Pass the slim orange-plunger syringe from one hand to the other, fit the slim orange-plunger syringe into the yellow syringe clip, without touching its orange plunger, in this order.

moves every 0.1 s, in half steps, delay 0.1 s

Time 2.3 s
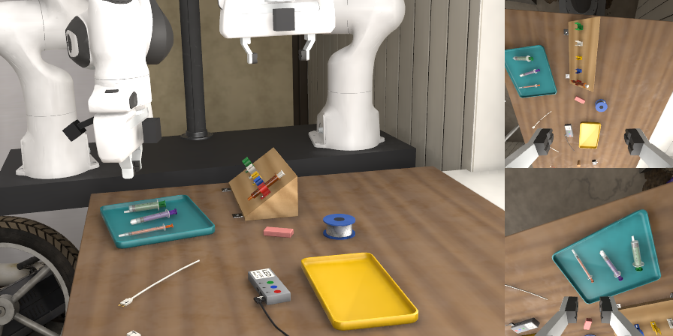C516 R446579525502600500508499600024e399448597 L509536551500600500597500523080e551441655

R515538492499466499500
R514538495499466499500
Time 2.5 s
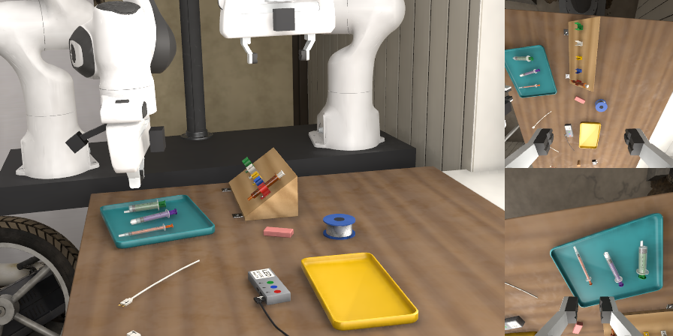C516 R448584524502600500491500600024e401452591 L509536551500600500597500523080e551441655

R516536494501466499500
R515534492500468500500
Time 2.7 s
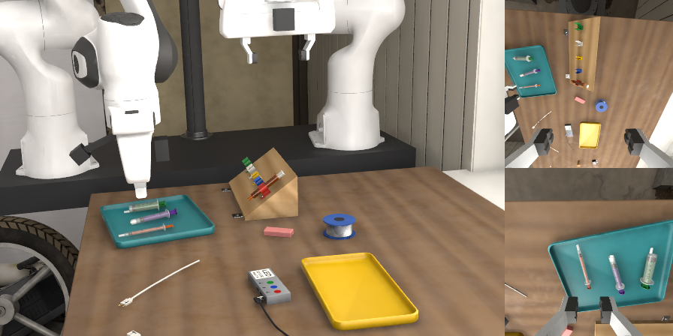C516 R450588523502600501477499597024e402454587 L510536551500600500597500523080e551441655

R510528494499476499500
R507518499499484499500
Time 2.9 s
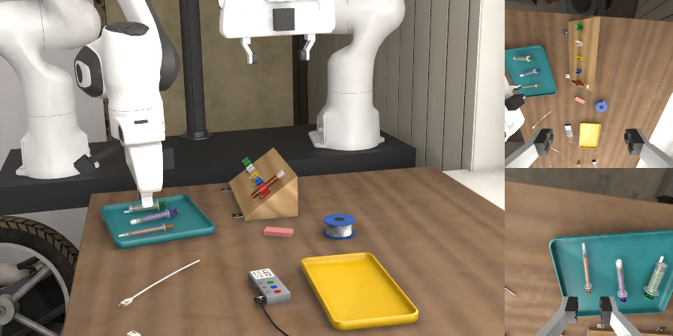C516 R451591523502600501469499595024e403455586 L509536551500600500597500523080e551441655

R503510500499492499500
hold
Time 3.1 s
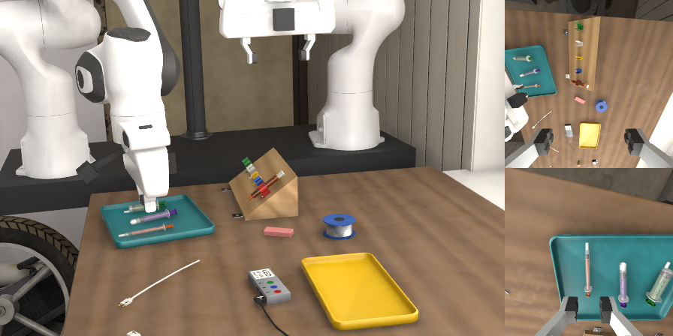C516 R452593523503600501464500593024e403457583 L509536551500600500597500523080e551441655

R501500499500500500500
hold
